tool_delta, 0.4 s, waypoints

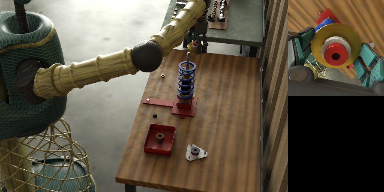R 247 1099 1741, 0 100 0, 31 -1 -95, 89. Base. Camera 1490, 0 63 78, 100 0 0

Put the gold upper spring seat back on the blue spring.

R475468517500500500481 B500500500
